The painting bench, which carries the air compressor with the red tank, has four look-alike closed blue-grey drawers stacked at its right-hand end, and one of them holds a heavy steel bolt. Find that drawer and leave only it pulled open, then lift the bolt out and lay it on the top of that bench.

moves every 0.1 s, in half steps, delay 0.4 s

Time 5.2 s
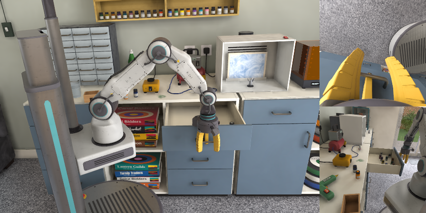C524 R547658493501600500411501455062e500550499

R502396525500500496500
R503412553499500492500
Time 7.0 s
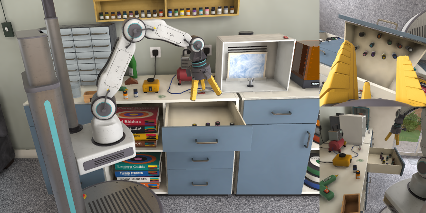C524 R550610529520598504413520455101e475531513

R494546394497500514500
R493548395497502514500
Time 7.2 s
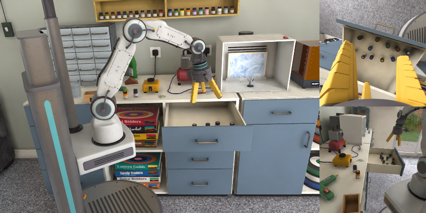C524 R549612523518598503413517454099e476531512

R493550401499502513500
R494558424500500511500
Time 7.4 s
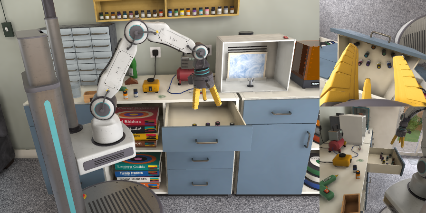C524 R548617513513599501412512454085e478532509

R498568453501500508500
R499580492
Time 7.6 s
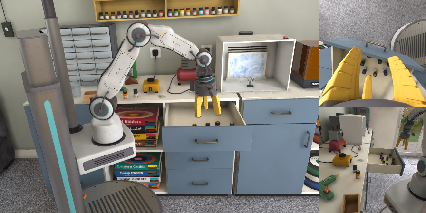C524 R548622502508600500411507454068e481534505

R501584519
R502580530
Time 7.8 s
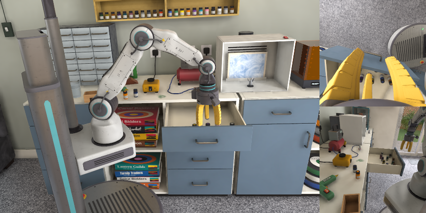C524 R547628492503600500411503455062e485536500

R503572523
R501564513500500500500
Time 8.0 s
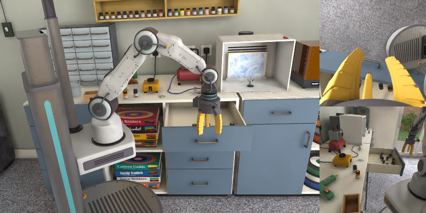C524 R547636488500600500411500455062e489540497

R499554509
R500538522500500496500
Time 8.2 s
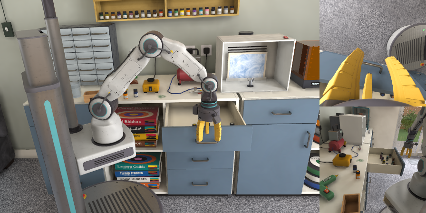C524 R547645491500600500411500455062e493543498

R504520540499500492500
R505508569501500487500
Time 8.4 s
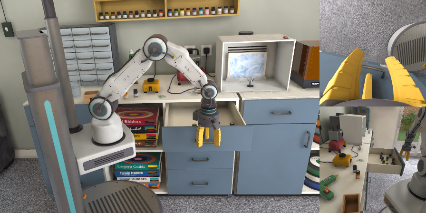C524 R547652493500600500411500455061e497546498

R506504593501500482500
R509502609502498480500
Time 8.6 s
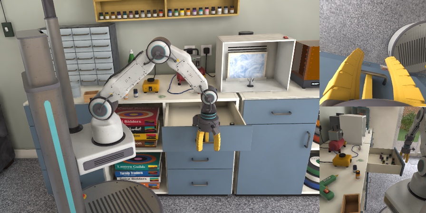C524 R547657493500600500411500455061e500549498

R509500615506498478497
R510500617508498477500
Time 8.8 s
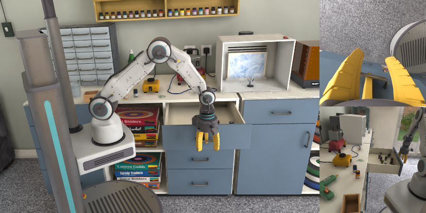C524 R548659498504600500411504455061e500550500

R510500617510496478491
R511500619511496480500
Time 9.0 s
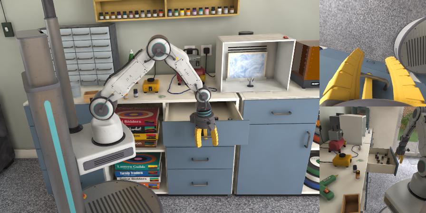C524 R548659509511599500411510455061e499548506

R511500619514496481493
R511500619515496483500
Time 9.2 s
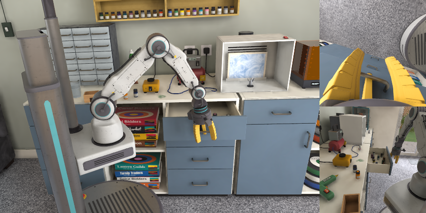C524 R549660521520598503413519455061e498547512

R511500613515494483500
R509498594512494486500
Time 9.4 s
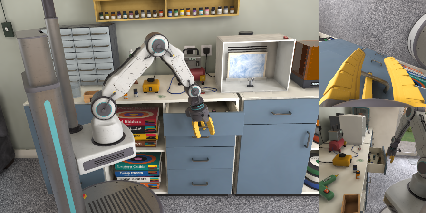C524 R550660533527596507415527454053e497547518

R505498568510496492497
R502498547507498495500
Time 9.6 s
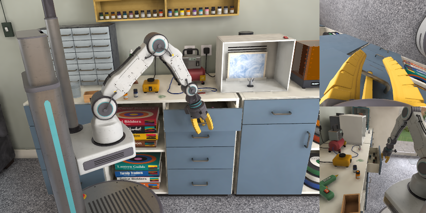C524 R552660545534593512418535455050e496548524

R501498532505498496500
R501498528505498496500
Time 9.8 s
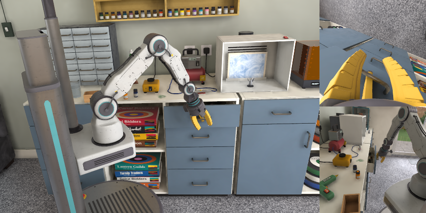C524 R553660556539591517421542455050e495549530

R500498526505498496500
R500498526
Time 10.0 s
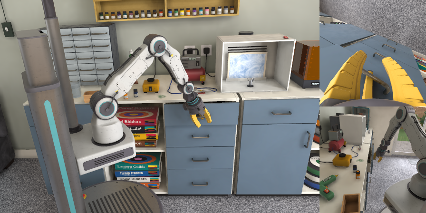C524 R553660562541589520423545455047e495551533

R499500518502500499497
R498500512502500499500
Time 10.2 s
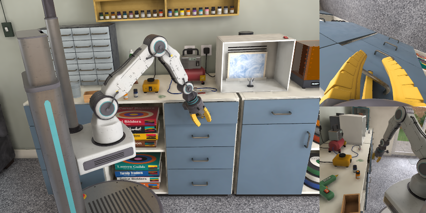C524 R553660565542588521424547455047e495551535

hold
hold
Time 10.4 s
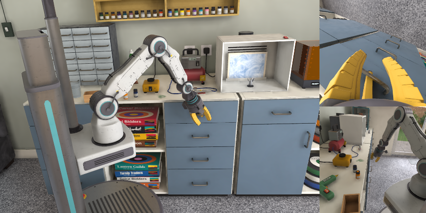C524 R554660568543587523425549455048e495552536

R500502504
hold
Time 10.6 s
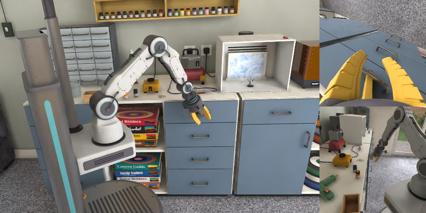C524 R554660569543587524425549456045e494552537

hold
R501482502
R500462496
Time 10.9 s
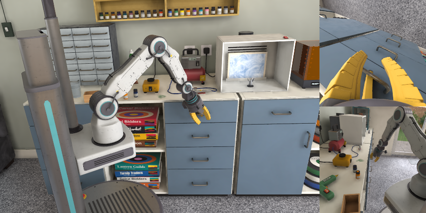C524 R554660569543587524425549456044e494552537

R501446482499500498500
R499452466497502499500
R494490450496502500500
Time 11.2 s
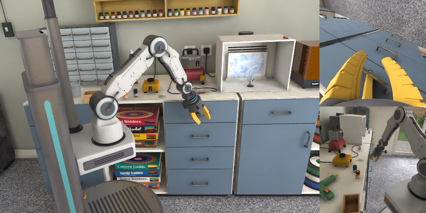C524 R554660569543587524425549456044e494552537

R497530447497502497500
R500570463
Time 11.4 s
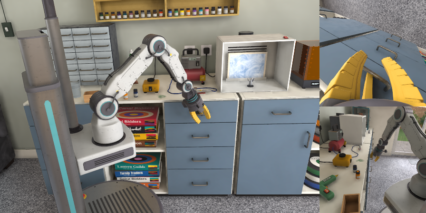C524 R554657569543587523425549455045e493550536

R501594487
R500606504
